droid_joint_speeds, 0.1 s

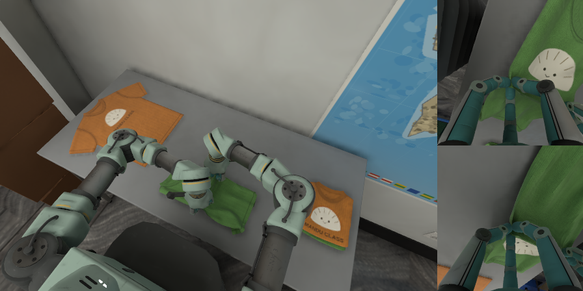R joints 94 6 -105 82 -111 90 48, 514 26 60, 0 0 -100, -100 1 0, 3, tips 0 -4 146, 9 7 146, -11 8 145. L joints 75 18 -82 120 -144 124 116, 374 27 59, 0 0 -100, 50 86 0, 2, tips 0 11 144, 7 -3 143, -8 -4 143. Torso joints 259. Base. Camera 160 -128 888, 49 21 -85, 43 -90 3

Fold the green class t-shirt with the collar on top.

[0.12, 0.01, 0.04, 0.02, 0.07, 0.09, -0.04, 0.85, 0.000, 0.000, 0.000, 0.000, 0.000, 0.000, 0.000, 0.000, 0.000, 0.12, -0.02, 0.07, 0.01, 0.11, 0.08, -0.02, 0.93, 0.000, 0.000, 0.000, 0.000, 0.000, 0.000, 0.000, 0.000, 0.000, 0.000, 0.000, 0.000, 0.00]
